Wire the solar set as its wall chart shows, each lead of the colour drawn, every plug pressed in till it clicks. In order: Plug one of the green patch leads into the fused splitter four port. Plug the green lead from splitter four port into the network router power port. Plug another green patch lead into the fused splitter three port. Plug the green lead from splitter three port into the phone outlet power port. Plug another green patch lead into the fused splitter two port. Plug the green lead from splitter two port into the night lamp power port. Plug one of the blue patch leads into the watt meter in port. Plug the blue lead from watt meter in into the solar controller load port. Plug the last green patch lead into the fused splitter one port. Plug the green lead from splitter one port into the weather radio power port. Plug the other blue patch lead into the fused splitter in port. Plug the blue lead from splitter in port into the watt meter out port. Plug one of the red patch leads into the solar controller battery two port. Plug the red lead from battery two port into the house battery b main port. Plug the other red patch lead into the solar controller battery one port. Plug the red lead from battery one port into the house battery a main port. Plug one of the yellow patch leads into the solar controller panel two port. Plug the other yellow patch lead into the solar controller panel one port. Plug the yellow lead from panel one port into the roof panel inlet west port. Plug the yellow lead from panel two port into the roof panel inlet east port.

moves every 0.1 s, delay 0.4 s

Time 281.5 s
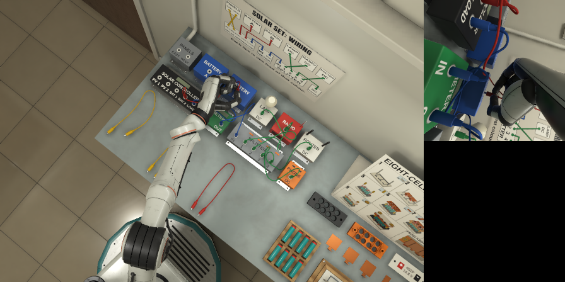C581 R532824350589537526474496596000t524553654i526578657m509564589r486561579l469559572e466734222

R500510497r500500499l501500499
R500512497500500501500i504479487m500500499
R500514496
hold
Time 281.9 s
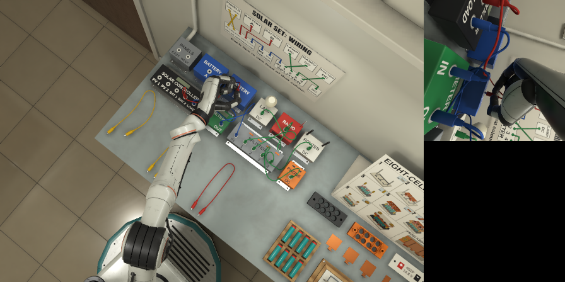C581 R532824349589537526474496596000t524553654i526577657m509564590r486561580l468559573e466734222

R500508497
R500504498
R500501499
R500500499
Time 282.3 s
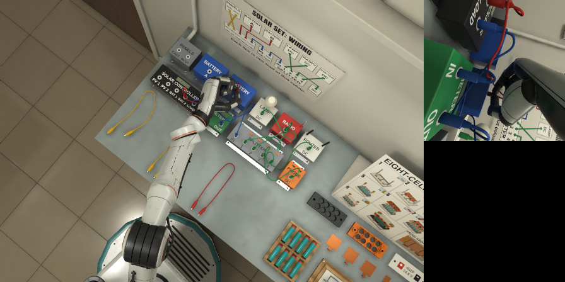C581 R532826349589537526474495596000t522554654i526578657m509564589r486561580l469559572e466735223

hold
hold
Rt504519490i504482488m500500501r500500501l500500501
Rt503508495i502493494m500497505r500497504l500500504
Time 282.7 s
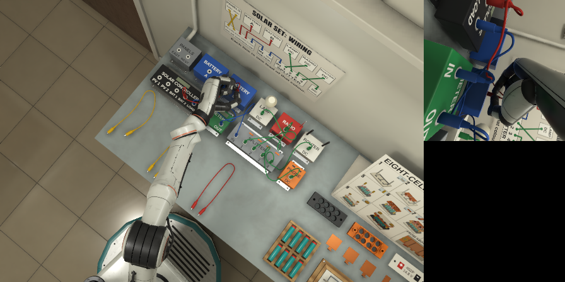C581 R532826349589538526474495596000t523554654i526577657m509564589r486561579l469559572e466735223

Rt502495500i500506498m500497509r500497509l501497509
Rt501491500i498511500m499499514r500498507l501497509
Rt501490502i498512501l501498506
Rt500494501m500501506r500500503l501499504
Rt500499500i499504500r500500503
R500499499m500500501r500500503
